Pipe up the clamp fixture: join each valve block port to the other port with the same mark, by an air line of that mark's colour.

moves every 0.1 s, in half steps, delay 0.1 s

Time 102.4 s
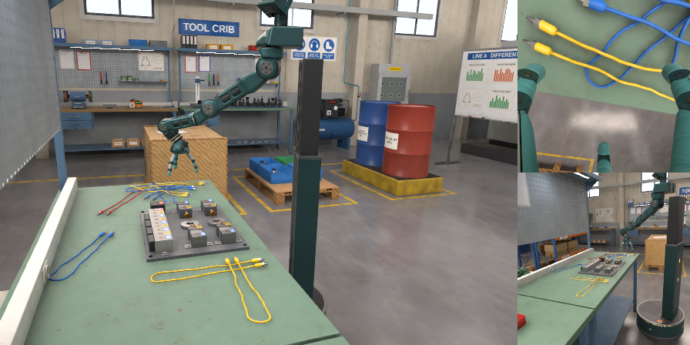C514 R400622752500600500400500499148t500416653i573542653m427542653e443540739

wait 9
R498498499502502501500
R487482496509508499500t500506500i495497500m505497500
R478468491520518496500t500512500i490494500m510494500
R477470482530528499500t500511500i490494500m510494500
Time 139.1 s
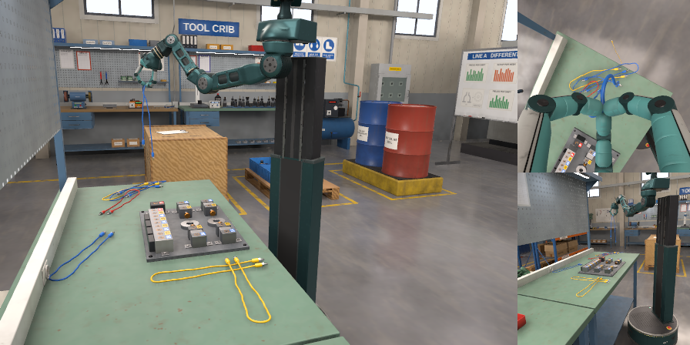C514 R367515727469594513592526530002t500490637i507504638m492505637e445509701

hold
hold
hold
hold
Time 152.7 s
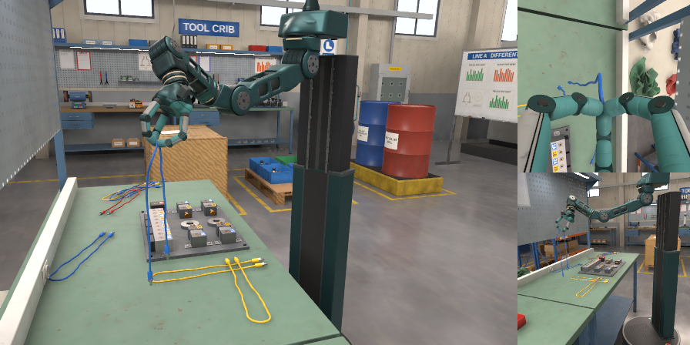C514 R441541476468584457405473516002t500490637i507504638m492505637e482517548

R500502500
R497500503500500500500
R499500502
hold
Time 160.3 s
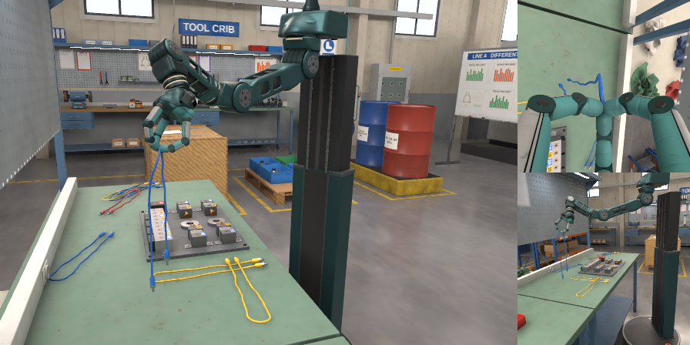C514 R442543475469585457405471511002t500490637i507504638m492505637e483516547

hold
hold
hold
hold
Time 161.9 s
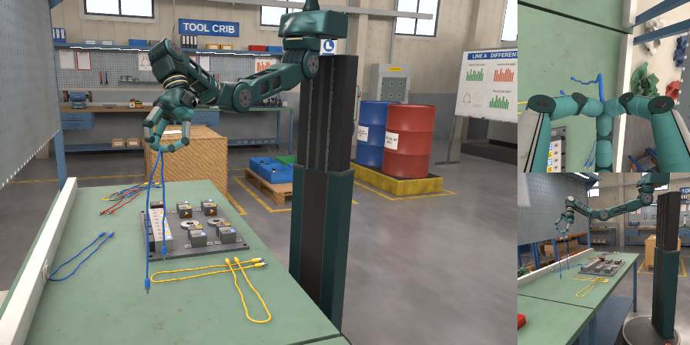C514 R442543475469585457405471511002t500490637i507504638m492505637e483516547

R504518501
R508540501498500499500
R521560507497500497500
R534570513497500497500
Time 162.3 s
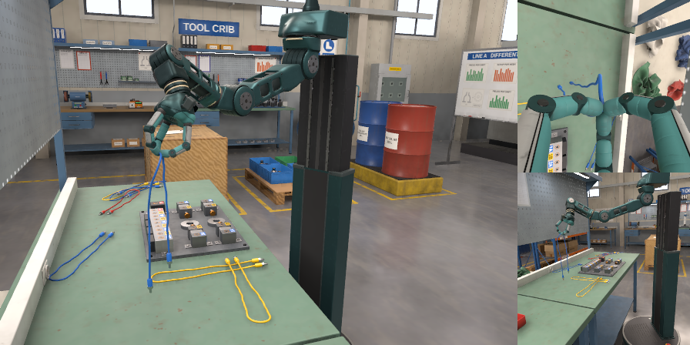C514 R443547475470585456405472511002t500490637i507504638m492505637e484519548

R551568519497500497500
R565556521495500496500
R572548524
R574544524499500497500
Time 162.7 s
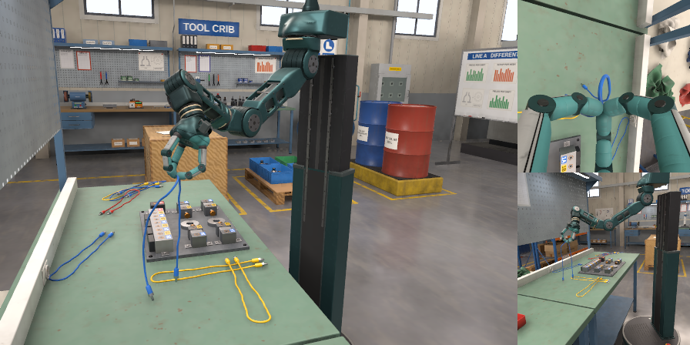C514 R453562479472584454404475512002t500490637i507504638m492505637e491536554

R572544524501498496500
R570548523502496494500
R566554522504494495500
R562558523506492496500
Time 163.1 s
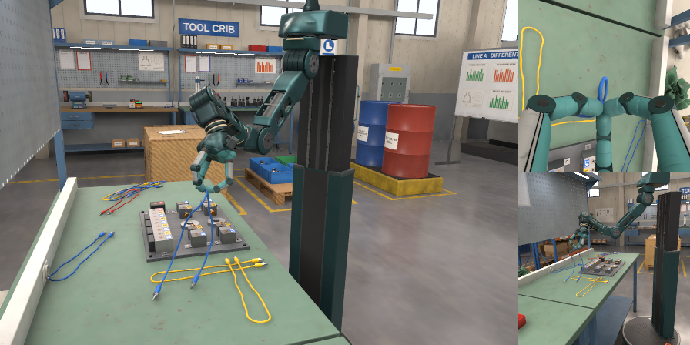C514 R469572484475585453403477511002t500490637i507504638m492505637e501550560

R560560522508490496500
R558562521509490497500
R554566520512488496500
R553568518512488496500
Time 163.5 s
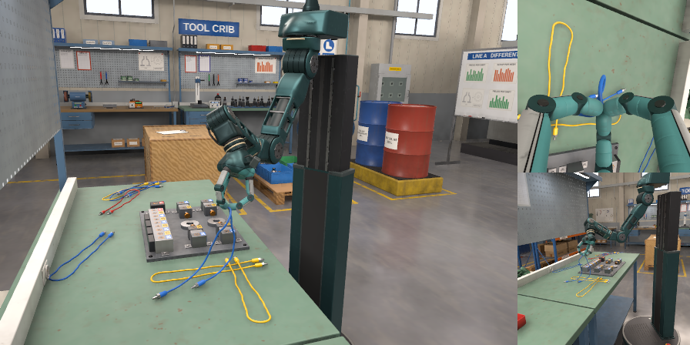C514 R483585490480588457402479503002t500490637i507504638m492505637e510558566

R553568518514488496500
R551570519514486496500
R549570518514486496500
R549570518514488496500
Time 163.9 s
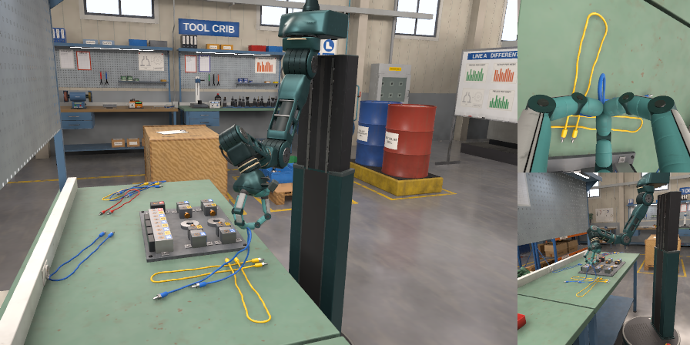C514 R495600494486592464402482492002t500490637i507504638m492505637e516562569

R549572518514488496500
R546572515512486496500
R542576514512486496500
R538580513511488497500
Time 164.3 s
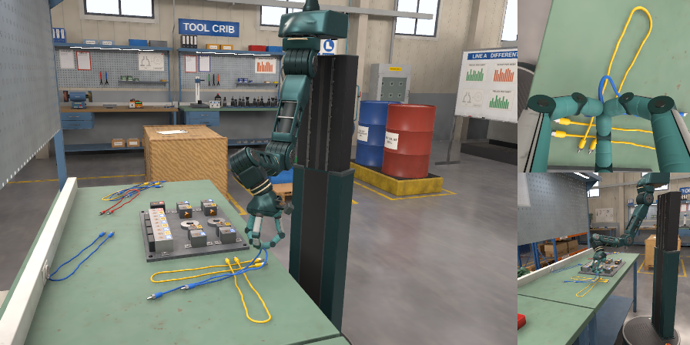C514 R505616498492596473403486481002t500490637i507504638m492505637e520564571

R530582510511488497500
R523578508511488497500
R513560504509490499500
R508538503504494499500
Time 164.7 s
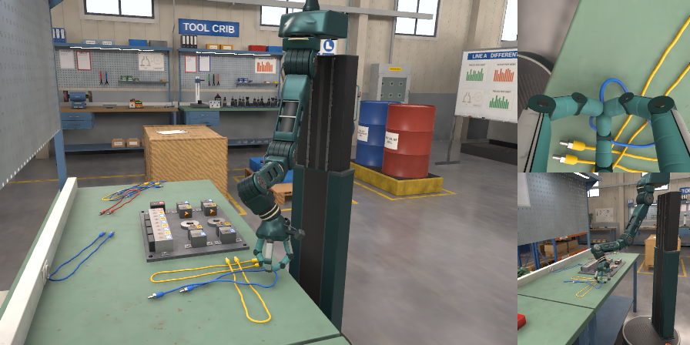C514 R512634501495598481405490470002t500490637i507504638m492505637e521563567

R502516501
R501504503
hold
R500500500
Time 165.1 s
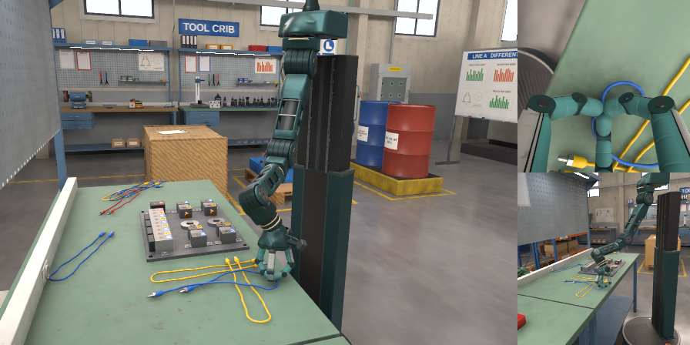C514 R513639501496598483406491468002t500490637i507504638m492505637e521561565

hold
hold
Rt500509494
Rt500505496i494496493m507496494
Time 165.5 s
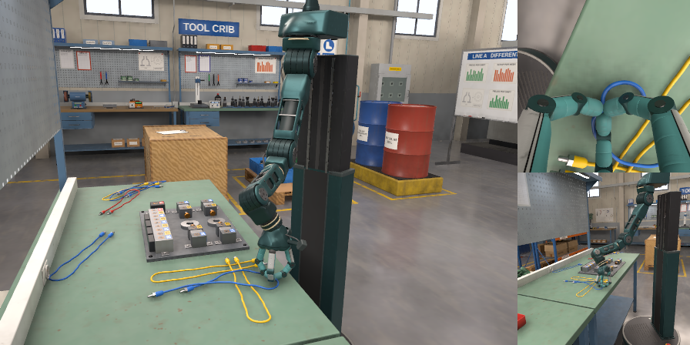C514 R513639501496598483406491468002t500490637i507504638m492505637e521561565

Rt500496498i503502497m497502498
Rt500491500i510506499m491505500
Rt500490500i511506500m490506500
Rt500492501m491505501
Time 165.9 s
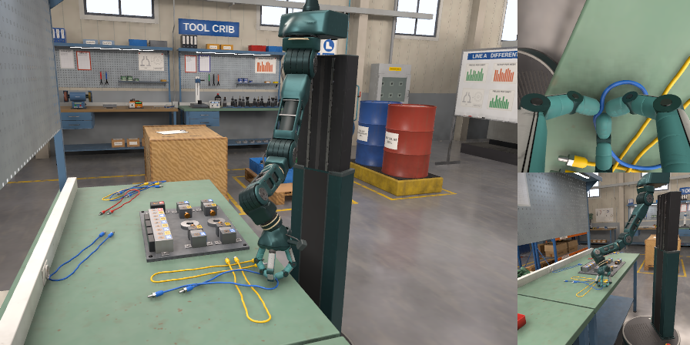C514 R513639501496598483406491468014t500484636i512507636m487507636e521561565

Rt500497500m496502501
Ri501500500
Rt500501500
hold
hold
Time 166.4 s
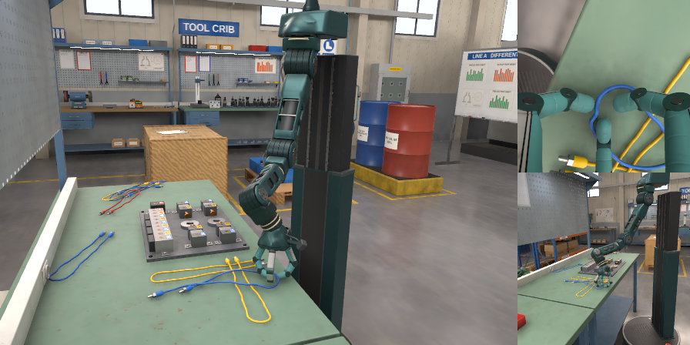C514 R513639501496598483406491468025t500479637i518510636m482511637e521561565

hold
R500496500
R500480500
R499464502
R499456502
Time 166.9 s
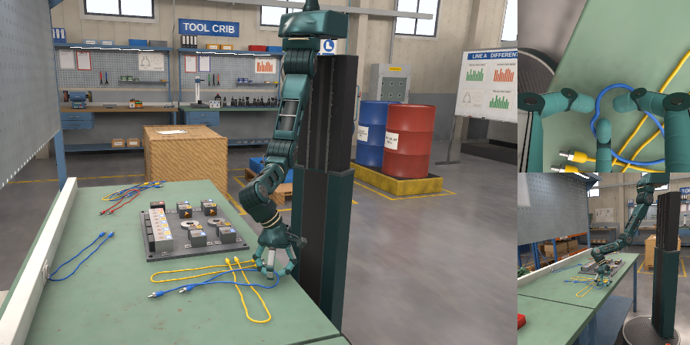C514 R513636501496598483406491468025t500479637i518510636m482511637e521561565

R500454500
R501456498
R501460498
R500474500
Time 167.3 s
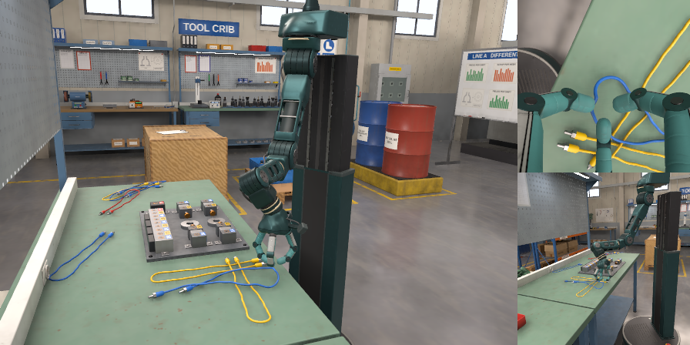C514 R513627501496598483406491468025t500479637i518510636m482511637e522563567

hold
hold
hold
R483474494497504501500
R463448490495508503500
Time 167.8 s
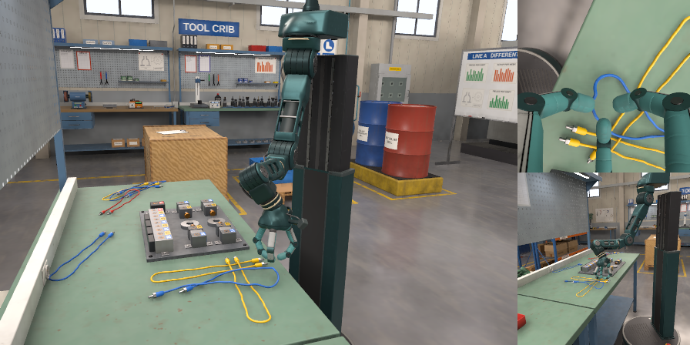C514 R513624501496598483406491468025t500479637i518510636m482511637e522563567

R434436484492518506500
R409436483489528509500
R395440480486534510500
R391448479484538510500
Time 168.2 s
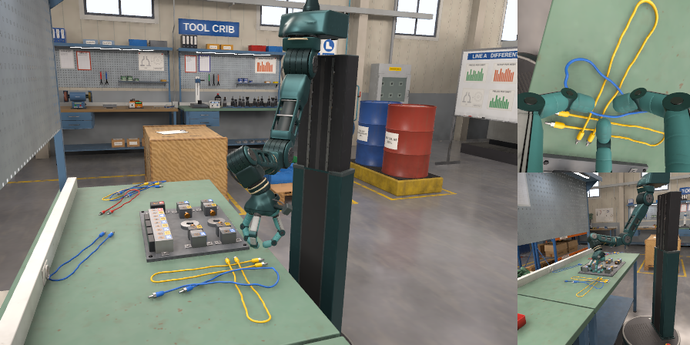C514 R500612498490597478403485481025t500479637i518510636m482511637e517561567

R390450476486538510500
R392452477485538512500
R392452477485540512500
R390452476485540512500
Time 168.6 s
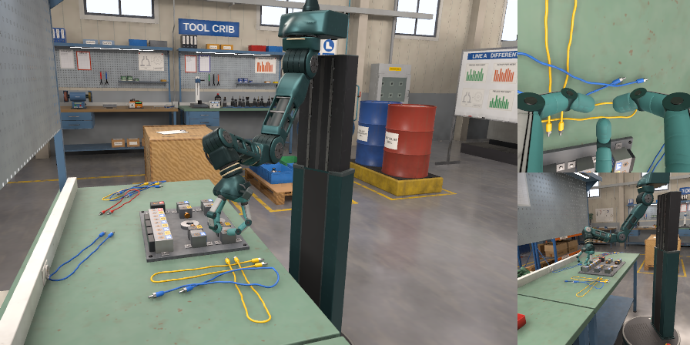C514 R475600492475593472403478512025t500479637i518510636m482511637e508557564

R390452476484538511500
R394452478484536511500
R416462481488530511500
R441472487491522508500
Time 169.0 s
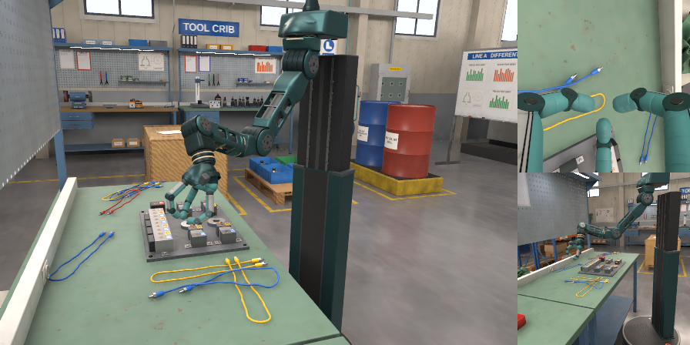C514 R451590487460587471413474542025t500479637i518510636m482511637e499550561

R468486494494510504500
hold
hold
hold
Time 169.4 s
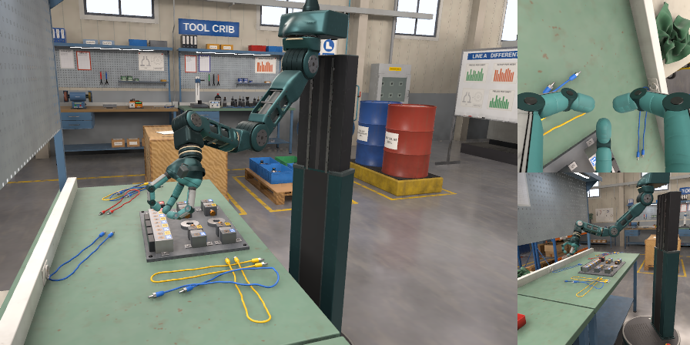C514 R442586485454584472419473551025t500479637i518510636m482511637e496546560

hold
R501506498e503506499
R501516498e501518498
R500528500e500530500
